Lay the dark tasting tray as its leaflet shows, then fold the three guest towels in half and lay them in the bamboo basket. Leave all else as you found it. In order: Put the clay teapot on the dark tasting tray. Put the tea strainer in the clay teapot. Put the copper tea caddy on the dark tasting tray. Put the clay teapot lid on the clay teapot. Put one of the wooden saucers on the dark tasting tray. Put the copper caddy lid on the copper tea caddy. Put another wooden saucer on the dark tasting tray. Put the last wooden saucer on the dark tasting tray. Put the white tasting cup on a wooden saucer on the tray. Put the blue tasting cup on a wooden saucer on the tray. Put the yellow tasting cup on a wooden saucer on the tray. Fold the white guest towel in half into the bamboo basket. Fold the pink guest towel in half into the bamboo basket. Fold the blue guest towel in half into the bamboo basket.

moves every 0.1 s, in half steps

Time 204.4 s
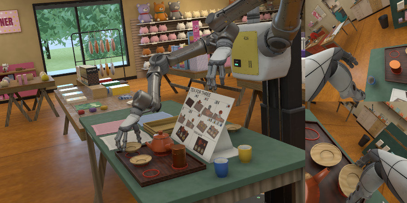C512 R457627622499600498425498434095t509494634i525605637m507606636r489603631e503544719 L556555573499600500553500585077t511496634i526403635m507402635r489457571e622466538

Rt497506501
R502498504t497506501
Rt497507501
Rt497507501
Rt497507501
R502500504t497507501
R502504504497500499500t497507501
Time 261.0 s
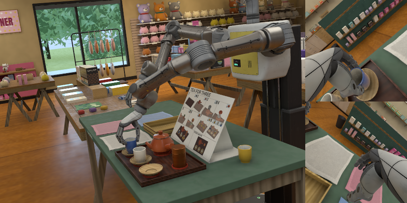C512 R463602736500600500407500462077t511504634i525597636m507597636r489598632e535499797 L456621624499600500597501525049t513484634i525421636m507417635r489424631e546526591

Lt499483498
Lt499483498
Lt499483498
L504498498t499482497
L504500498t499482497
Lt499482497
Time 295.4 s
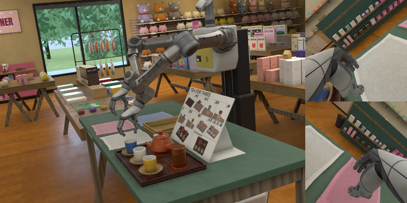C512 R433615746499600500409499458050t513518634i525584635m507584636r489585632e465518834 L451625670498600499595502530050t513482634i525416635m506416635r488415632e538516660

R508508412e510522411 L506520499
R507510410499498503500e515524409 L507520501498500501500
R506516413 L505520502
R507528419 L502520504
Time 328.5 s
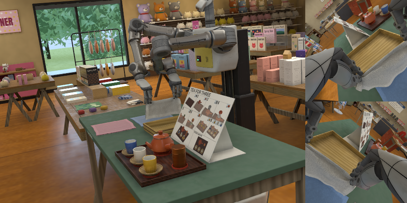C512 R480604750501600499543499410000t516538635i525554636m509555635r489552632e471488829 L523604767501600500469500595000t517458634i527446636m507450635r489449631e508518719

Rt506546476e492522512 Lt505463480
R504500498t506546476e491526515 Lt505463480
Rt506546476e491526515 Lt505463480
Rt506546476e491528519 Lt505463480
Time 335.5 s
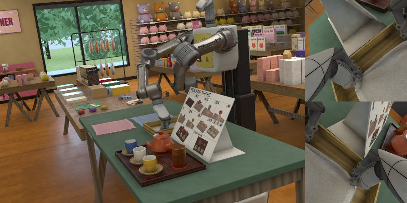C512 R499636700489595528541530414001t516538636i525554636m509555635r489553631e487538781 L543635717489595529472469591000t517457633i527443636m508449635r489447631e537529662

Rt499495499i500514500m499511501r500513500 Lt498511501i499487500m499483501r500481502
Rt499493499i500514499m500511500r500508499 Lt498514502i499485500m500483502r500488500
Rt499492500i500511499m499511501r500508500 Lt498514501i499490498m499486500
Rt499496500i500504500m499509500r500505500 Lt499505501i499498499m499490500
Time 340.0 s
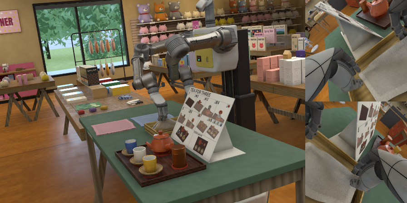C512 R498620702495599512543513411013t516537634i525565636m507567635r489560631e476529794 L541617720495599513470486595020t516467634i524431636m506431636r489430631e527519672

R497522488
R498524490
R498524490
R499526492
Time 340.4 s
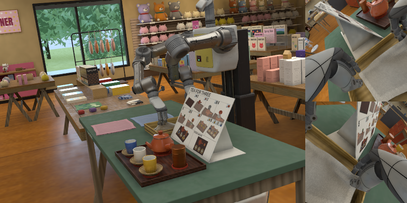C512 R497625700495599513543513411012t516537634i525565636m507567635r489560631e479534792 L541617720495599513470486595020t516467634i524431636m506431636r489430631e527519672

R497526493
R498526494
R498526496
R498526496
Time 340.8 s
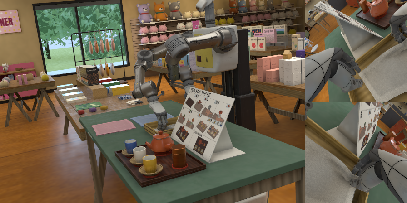C512 R496632698495599513543513411012t516537634i525565636m507567635r489560631e481540790 L541617720495599513470486595020t516467634i524431636m506431636r489430631e527519672

R498526496
R499520498
R497512499
hold
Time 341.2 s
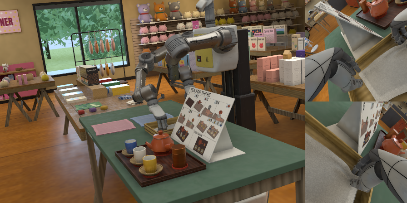C512 R495636697495599513543513411012t516537634i525565636m507567635r489560631e483545789 L541617720495599513470486595020t516467634i524431636m506431636r489430631e527519672

hold
hold
Rt500499500i500501500m500501500r500502500
Rt499493500i500506500m500506500r500509501
Rt498487500i500513500m500511500r500517500
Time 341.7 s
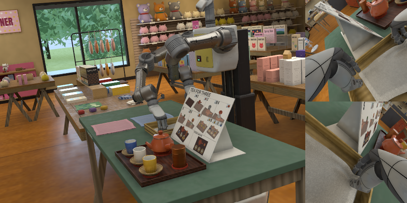C512 R495636697495599512543513410016t516536634i525566636m507569635r489563631e483545789 L541617720495599513470486595020t516467634i524431636m506431636r489430631e528519672

Rt498486500i500513500m500511500r500513500
Rr500511500
hold
hold
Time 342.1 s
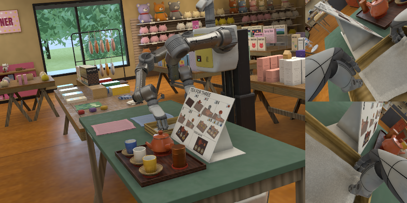C512 R495636697495599512543513410041t514522634i525579636m507579635r489580632e483545789 L541617720495599513470486595020t516467634i524431636m506431636r489430631e528519672

hold
hold
Rm500501500
hold
hold
hold
Rm500502500
hold
hold
R503498501
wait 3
R503488503m499502501
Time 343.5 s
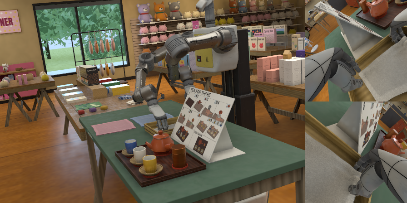C512 R495636697495599512543513410042t514522634i525579636m507580635r489580632e483545789 L541617720495599513470486595020t516467634i524431636m506431636r489430631e528519672

R502476504
R500464504m499500500
R500458504497500499500m501499500
R497456508
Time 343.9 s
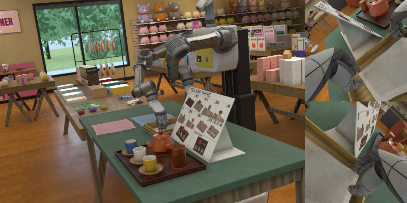C512 R495628697495599511542512410042t514522634i525579636m506581636r489580632e481540790 L541617720495599513470486594020t516467634i524431636m506431636r489430631e528519672

R498456512497500497500m501499500 L502498504
R497456514494500496500
R496458517492500497500
R496466515495500498500
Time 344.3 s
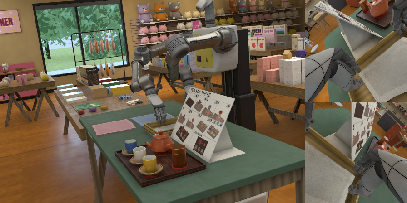C512 R494621699497600507543508410042t514522634i525579636m507580636r489580632e477534795 L541617720495599513470486594020t516467634i524431636m506431636r489430631e527519672

R498478510497500499500
hold
hold
hold
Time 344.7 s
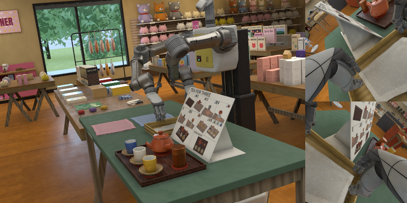C512 R494618700497600506543507410042t514522634i525579636m507580636r489580632e476533797 L541617720495599513470486594020t516467634i524431636m506431636r489430631e527519672

hold
R490494522502506499500t500499500i500502500m500501500r500502500 L493496505495506498500t500501500i500499500r500499500
R474492541503512501500t499496500i500505500m500504500r500505500 L482494508489512496500t499504500i500496500m500496500r500496500
R458492559500518500500t499492500i500508500m500508500r500508500 L468492518489520496500t499508500i500492500m500492500r500492500
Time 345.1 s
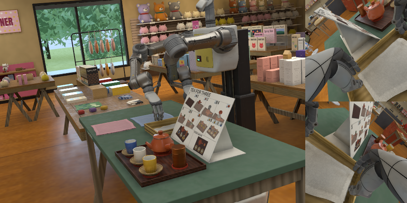C512 R490617706497600507537508407047t513520634i525582636m507583636r489583632e474530800 L538617721498600509476491597024t515470634i524429636m506429636r489428631e525519675

R449492570496524500500t498490500i500510500m500510500r500510500 L460490524493524499500t498510500i500490500m500490500r500490500
R448490572493528499500 L455490526494526501500t498511500i500489500m500489500r500489500e474478541
R451488573493528499500 L455490526494528501500t498511500i500489500m500489500r500489500e474478550
R453490572495526498500 L455490526493528499500t498511500i500489500m500489500r500489500
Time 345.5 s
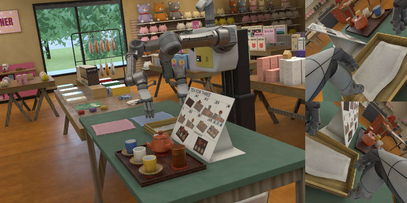C512 R480616719499600503520503402064t512511634i525591636m507591636r489591632e468523816 L530615725500600505493495600048t513481634i524417636m506417636r488416631e519515685

R451490573495526498500 L452490525494528501500t499508500i500492500m500492500r500492500
R450492571496528500500 L447492523494528502500
R449496568496530502500 L442496518494528502500
R446498562498530501500e499458529 L437498512498530501500
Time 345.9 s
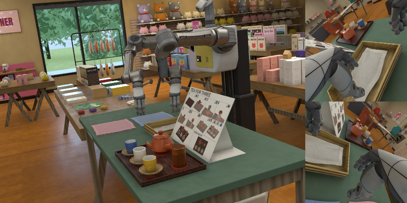C512 R469614734500600499499499400064t512511634i525591636m507591636r489592632e466514829 L518614730500600500515500599063t512489634i525409636m506409636r488408631e516511693

R446500556500530500500e502458514 L435500506500530500500
R445502554502530499500e504460505 L432502503501530502500
R446504551502530499500 L429504502501532502500
R447504553501530502500 L428504505501532502500
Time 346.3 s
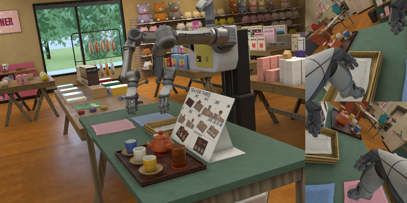C512 R455615748500600499473499404064t512511634i525591636m507591636r489592632e466504832 L501615732501600500540500592064t512489634i525409636m506409636r488408631e515507695

R449504554501530502500 L427502507501530502500
R449502553501532502500e502484514 L425502508501530502500
R450502552500532500500e501492517 L424502506501532502500
R450504552501530502500e500496515 L423502507502532504500
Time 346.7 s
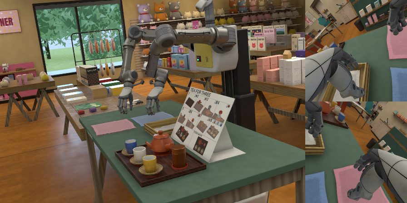C512 R443616759500600499452499412064t512511634i525591636m507591636r489592632e467499835 L484616733501600499560500580064t512489634i525409636m506409636r488408631e515505696

R453502548501530502500e500498515 L421502508502530504500
R455502548501530502500e499502518 L421504510501530502500
R455502548501530502500e499504518 L420504510503532501500
R457504547501530502500e499506518 L420504510503532501500
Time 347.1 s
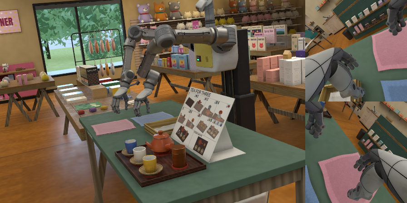C512 R434617769500600499436499423064t512511634i525591636m507591636r489592632e467498840 L468617736501600499575500567064t512489634i525409636m506409636r488408631e514505698

R457506542501530502500e498512516 L420506510501530502500
R457514536501528502500e496524511 L419512509502528504500
R456522530501526502500e494534507 L418520507503526503500
R456526523501526502500e493542505 L419528504503524503500
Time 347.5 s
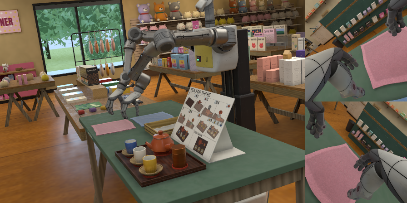C512 R424620777500600500421499439064t512511634i525591636m507591636r489592632e467502843 L450620738501600499587500549064t512489634i524409636m506409636r488408631e513511700

R457528521501524502500e493546505 L421530503502524504500
R456530519499522503500e494550507 L424530504502524504500
R458530518499522503500e494554502 L424532506502522504500
R461538515501520502500e496562500 L429540507502520504500
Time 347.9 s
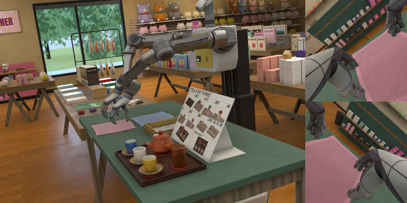C512 R413628783499600500410499456064t512511634i525591636m507591636r489592632e466511846 L431628740501600499595499531064t512489634i524409636m506409636r488408631e511522705

R466544512501518502500e496572502 L439546504502516504500
R479544507e500570504 L461546501502510504500
R491536499499504503500e502560504 L487538499
R498520496e503538501 L499520498
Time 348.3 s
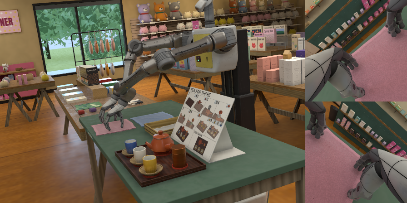C512 R408637784499600500408499462064t512511634i525591636m507591636r489592632e466523847 L423637740501600499597500525064t512489634i524409636m506409636r488408631e511537711

Re501520497
hold
hold
L504500498
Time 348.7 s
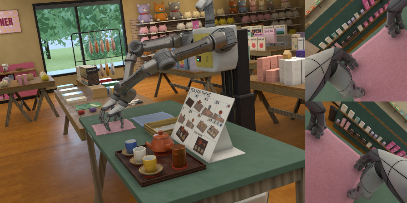C512 R408638784499600500408499462064t512511634i525591636m507591636r489592632e466525848 L423637740500600499597501525064t512489634i524409636m506409636r488408631e512537712

hold
R506496498
R505496496
hold
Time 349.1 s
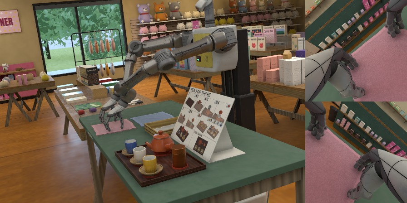C512 R408638784499600500408499462064t512511634i525591636m507591636r489592632e466524847 L423637740500600500597501525064t512489634i524409636m506409636r488408631e512538712

hold
R504498498
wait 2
R504502500 L507500501499500503500
R504504500 L507502501
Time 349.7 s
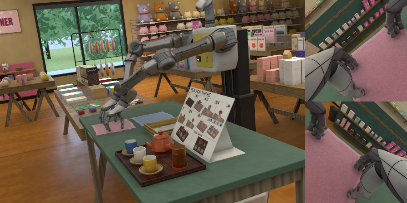C512 R409638783499600500408499462064t512511634i525591636m507591636r489592632e466525847 L423638740499600499597502525064t512489634i524409636m506409636r488408631e512537712

L506502499
L504500498501500502500
R504500498
R504502498 L504500498
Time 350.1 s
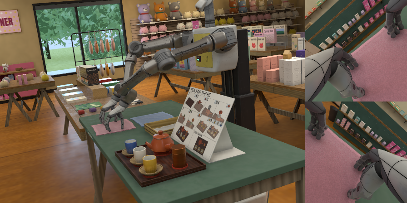C512 R409639783499600500408499462064t512511634i525591636m507591636r489592632e466525847 L423638740498600499597502525064t512489634i525409636m506409636r488408631e512538712

R502502499 L504502498t500501500
R502502499 Lt500501499
L504502500
Li500499499m501499499
R504504500i500501499m499501499 L504502500
hold
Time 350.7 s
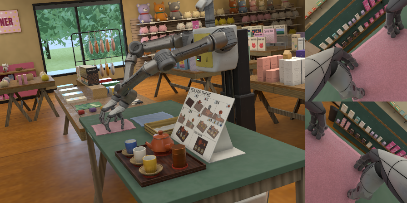C512 R409639783498600500408498462064t512511634i525591636m507591635r489592632e466526847 L423639740498600499597502525065t512490633i525409635m507409635r488408631e512538712

L504502500
Lm500499501
Rt500499500
R502502499499500503500i500500501m500500501 Lt500501501i501500501
hold
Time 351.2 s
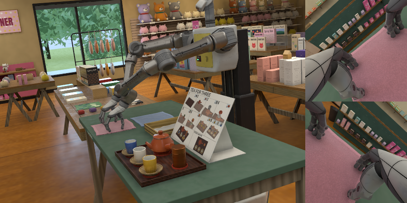C512 R409639783498600500408498461065t512510634i525592635m506592635r489592632e466526847 L423639740498600499597502525065t512490634i525409635m507409635r488408631e512538712

hold
Rt500502500i500497500m500498500r500498500 Lt500497500i500503500m500502500r500503500
R502504499t501505500i500496500m500495500r500495500 Lt501496500i500504500m500505500r500505500
Ri500496500 L504504500
Ri500495500m500495500r500495500 Li500505500m500505500r500505500
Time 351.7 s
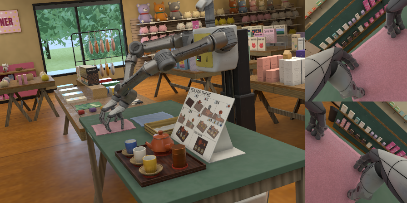C512 R409639783498600499408498461063t512510634i525589636m506589635r489588632e466526848 L423639740498600499597502525062t512489634i525411636m507412635r488412631e512538712

Rm500495500r500495500 Lt501496500m500505500r500505500
Ri500495500m500495500r500495500 Li500505500m500505500r500505500
Ri500495500m500495500r500494500 Lt501495500i500505500m500505500r500505500
Ri500495500m500495500r500494500 Li500506500m500505500r500505500
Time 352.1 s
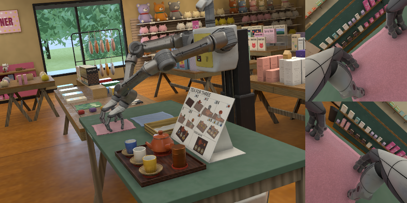C512 R409639783498600499408498461059t512510634i525586636m506585636r489583632e466527848 L423639740498600499597502525058t512489634i525414636m507415635r489418631e512539712

Rt500501500i500494500m500495500r500494500 L504506500m500505500r500505500
Ri500494500m500495500r500494500 Lt501494500i499506500m500505500r500505500
Ri500494500m500494500r500494500 L504504500t500499500i499507500m500506500r500505500
Ri500493499m500494499r500494500 Lr500505500
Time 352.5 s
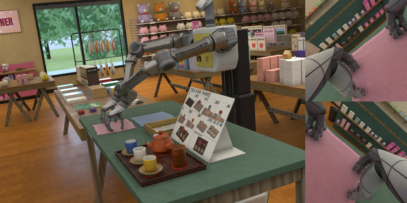C512 R408639783498600499408498461055t512509634i525580636m506580636r489574632e466527848 L423639740498600499597502525054t512489634i525418636m507419636r489425631e512539712

R504506500i500492499m500494499r500494500 Li500508499m500506499r500505500
Rm500494499r500494500 L506504499i500508499m500506499r500505500
R505504502i499494500m500495500r500494499 Li500508499m500506499r500505500
R504504500i499495500m500496500r500494499 Li500507500m500505500r500505500
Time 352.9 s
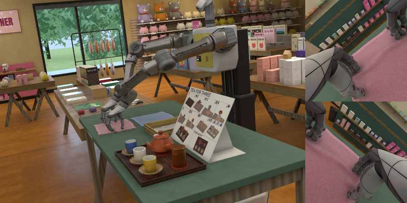C512 R408639783498600499408498461048t512510634i525575636m506574635r489566632e466527848 L423639740498600499597502525049t512490634i525425636m507425635r489431631e512538712

Ri500494500m500495500r500494500 Li500506500m500505500r500505500
Ri500493499m500495500 Li500507499m500505500r500506500
Ri500493499m500495500r500495500 L506506499i499509499m499506500r500506500
Ri499493499m500495500r500494500 Lm499506500r500506500
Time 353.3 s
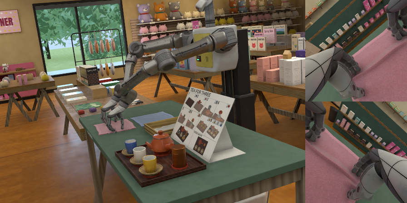C512 R408639783498600499408498461044t512509634i525570636m506570636r489560632e466527848 L423639740498600499597503526045t512490634i525429636m507429636r489438632e512538712

Ri499494500m500494500r500494500 Li499507500m500506500r500506500
R504504500i500494500m500494500r500495500 Li500508499m500506499r500506500
Ri500493499m500494499r500495500 Li500503499m500507499r500506500
Ri500492499m500493499 Lm500507499r500506499
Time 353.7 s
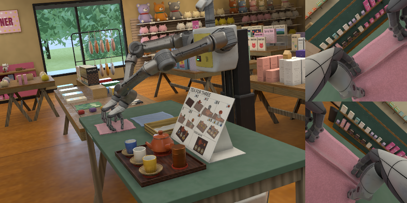C512 R408639783497600499408497461040t512509634i525565636m506565636r489553632e466527848 L423639740497600499597503526040t512491634i525433636m507435636r489445632e512538712

Ri499492499m500493499 Lm500506500
Lm500506500
Ri499492499m500494499 Lt501488500i499504499m500503499r500494500
Ri500492499m500494500 Lt503471496i498513496m499507496r500495500
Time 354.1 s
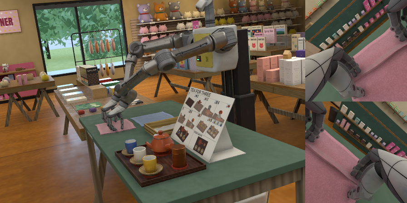C512 R408639783497600499408497461035t512509634i525561637m507559636r489551632e466527848 L423638740497600499597503525037t512489634i525434635m507438637r489447631e512538712

R505504502i500497499 Lt505457490i497521492m499512494r500497500
Rm500494500 L506504499t505454485i497523490m499515493r500502500
Rt502514499i499495498m500497498 Lt503468488i498516494m499512496r500504500
Rt503530496i497486495m499493496 L504502500t502473488i498517493m499512496r500505500
